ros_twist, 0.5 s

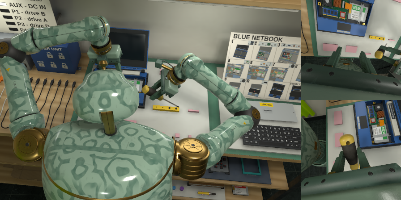R 416 -106 1002, -3 60 -80, 100 9 4, 33. L 440 59 1082, 1 -17 -98, -6 -98 17, 50. Base. Camera -246 -124 1842, 60 3 -80, 8 -100 3

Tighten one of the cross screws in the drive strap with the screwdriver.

right_twist: {linear: {x: 0.054, y: 0.068, z: 0.122}, angular: {x: 1.00, y: 0.10, z: -0.14}}
right_gripper: {position: 0.000}
left_twist: {linear: {x: 0.019, y: -0.178, z: 0.095}, angular: {x: -0.14, y: 0.04, z: 0.10}}
left_gripper: {position: 0.050}
cmd_vel: {linear: {x: 0.000, y: 0.000}, angular: {z: 0.000}}
